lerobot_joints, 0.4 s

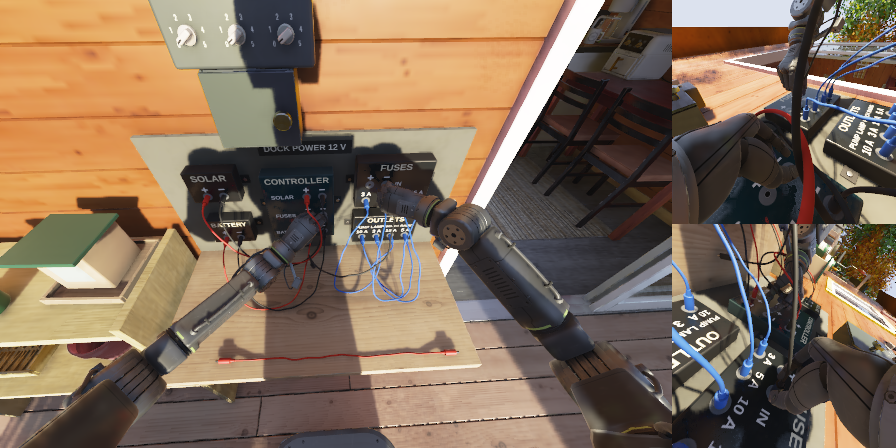R joints 25 41 -25 113 53 -33 -84, 600 -158 279, 98 0 -22, 0 100 0, 8, tips 12 25 104, 13 53 106, 6 36 60, -8 34 53, -18 33 47. L joints 30 26 -51 82 17 22 -1, 601 5 183, 80 -52 -30, -1 49 -87, 6, tips 13 -26 104, 13 -53 106, 5 -37 62, -8 -34 56, -18 -33 50. Torso joints 687. Base. Camera 134 -5 654, 70 -4 -72, -6 -100 0
{"right_j1.pos": 24.6, "right_j2.pos": 40.5, "right_j3.pos": -24.6, "right_j4.pos": 113.2, "right_j5.pos": 52.6, "right_j6.pos": -33.1, "right_j7.pos": -84.3, "right_grip.pos": 10, "right_thumb_x.pos": 12.4, "right_thumb_y.pos": 24.6, "right_thumb_z.pos": 104.4, "right_index_x.pos": 13.2, "right_index_y.pos": 53.3, "right_index_z.pos": 105.8, "right_middle_x.pos": 5.8, "right_middle_y.pos": 36.5, "right_middle_z.pos": 59.9, "right_ring_x.pos": -7.9, "right_ring_y.pos": 33.6, "right_ring_z.pos": 53.3, "right_little_x.pos": -18.0, "right_little_y.pos": 32.8, "right_little_z.pos": 47.4, "left_j1.pos": 30.2, "left_j2.pos": 25.5, "left_j3.pos": -50.5, "left_j4.pos": 82.3, "left_j5.pos": 16.7, "left_j6.pos": 22.3, "left_j7.pos": -1.2, "left_grip.pos": 8, "left_thumb_x.pos": 12.5, "left_thumb_y.pos": -26.1, "left_thumb_z.pos": 104.5, "left_index_x.pos": 12.6, "left_index_y.pos": -53.1, "left_index_z.pos": 105.9, "left_middle_x.pos": 4.8, "left_middle_y.pos": -36.7, "left_middle_z.pos": 62.5, "left_ring_x.pos": -8.3, "left_ring_y.pos": -33.6, "left_ring_z.pos": 55.8, "left_little_x.pos": -17.6, "left_little_y.pos": -32.9, "left_little_z.pos": 49.9, "t1.pos": 686.8, "forward.pos": 0.0, "left.pos": 0.0, "turn_left.pos": 0.0}

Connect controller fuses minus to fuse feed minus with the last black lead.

{"right_j1.pos": 24.7, "right_j2.pos": 40.5, "right_j3.pos": -24.5, "right_j4.pos": 113.5, "right_j5.pos": 52.3, "right_j6.pos": -33.5, "right_j7.pos": -83.9, "right_grip.pos": 9, "right_thumb_x.pos": 12.4, "right_thumb_y.pos": 24.8, "right_thumb_z.pos": 104.4, "right_index_x.pos": 13.0, "right_index_y.pos": 53.3, "right_index_z.pos": 105.7, "right_middle_x.pos": 4.8, "right_middle_y.pos": 36.5, "right_middle_z.pos": 62.4, "right_ring_x.pos": -7.9, "right_ring_y.pos": 33.6, "right_ring_z.pos": 55.1, "right_little_x.pos": -18.1, "right_little_y.pos": 32.7, "right_little_z.pos": 50.1, "left_j1.pos": 30.1, "left_j2.pos": 25.5, "left_j3.pos": -50.5, "left_j4.pos": 82.3, "left_j5.pos": 16.7, "left_j6.pos": 22.3, "left_j7.pos": -1.3, "left_grip.pos": 7, "left_thumb_x.pos": 12.6, "left_thumb_y.pos": -25.6, "left_thumb_z.pos": 104.6, "left_index_x.pos": 11.9, "left_index_y.pos": -52.9, "left_index_z.pos": 105.8, "left_middle_x.pos": 4.7, "left_middle_y.pos": -37.3, "left_middle_z.pos": 62.0, "left_ring_x.pos": -8.3, "left_ring_y.pos": -33.5, "left_ring_z.pos": 55.7, "left_little_x.pos": -17.4, "left_little_y.pos": -33.0, "left_little_z.pos": 50.1, "t1.pos": 686.8, "forward.pos": -0.1, "left.pos": 0.0, "turn_left.pos": 0.0}
